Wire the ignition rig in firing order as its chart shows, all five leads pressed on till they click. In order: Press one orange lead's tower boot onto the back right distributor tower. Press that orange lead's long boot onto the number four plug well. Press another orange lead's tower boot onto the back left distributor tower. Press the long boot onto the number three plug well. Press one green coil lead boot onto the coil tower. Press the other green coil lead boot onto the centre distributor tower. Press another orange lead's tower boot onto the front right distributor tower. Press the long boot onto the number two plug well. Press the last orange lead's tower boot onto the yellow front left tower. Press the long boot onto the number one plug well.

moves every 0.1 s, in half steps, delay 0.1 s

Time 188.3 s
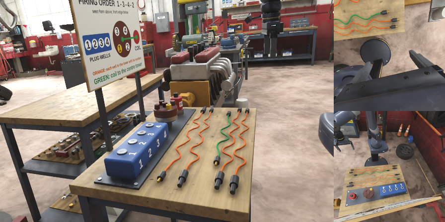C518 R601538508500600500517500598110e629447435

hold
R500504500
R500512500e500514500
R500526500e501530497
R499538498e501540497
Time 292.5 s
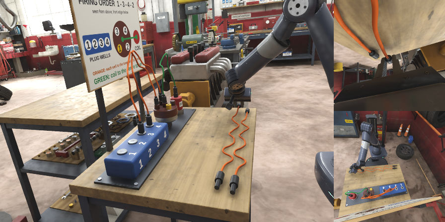C518 R576594530524573564407497537017e604493448

R460430478478526536500
R452444475477526539500
R448452472475526539500
R444456470474526538500
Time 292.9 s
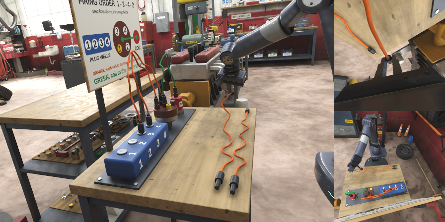C518 R567578525514586549418482555017e610488442

R442462469475528539500
R439470468477528539500
R436472467477526539500
R436474465477526539500
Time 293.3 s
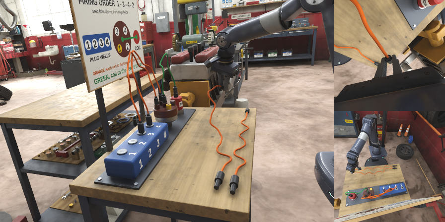C518 R554570518496595531438473574017e611488441

R436476467475528539500
R433478469475528539500
R434480471477526539500
R432480472477526539500
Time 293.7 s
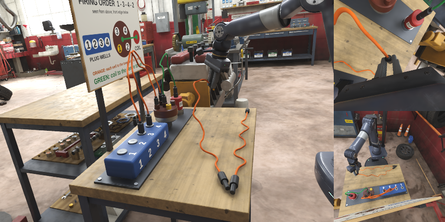C518 R539564511473595517463474589017e611488441

R431480474475528539500
R428482478475528539500
R427484483477526539500
R418488492477526539500
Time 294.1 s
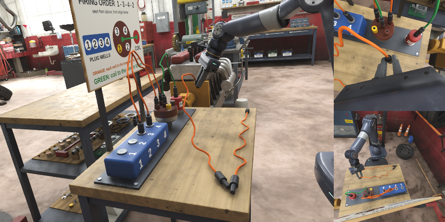C518 R524560506449586508489484598017e610488442

R410494503479526538500
R414512512486518525500
R425528515493508513500
R450534512
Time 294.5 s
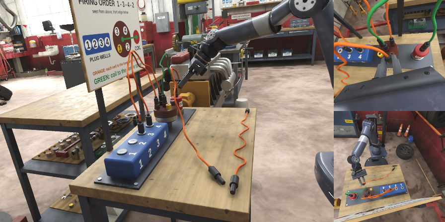C518 R505559506431572507508499600017e604492446

R479528506
R496516502
R500508500
hold
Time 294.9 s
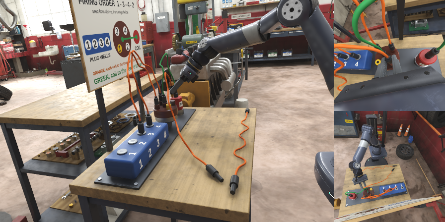C518 R498565507430571507509500600017e598496449

hold
hold
hold
hold
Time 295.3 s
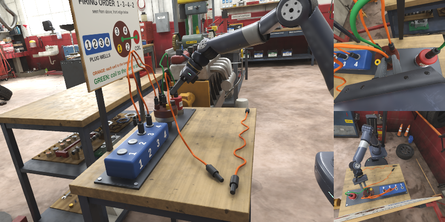C518 R498566508430571507509500600017e598496449

hold
hold
hold
R500504500498500501500
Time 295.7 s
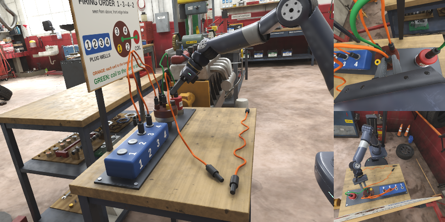C518 R498566508430571507509500600017e598496449

R498510501
R498510501
R502506499
R502508499
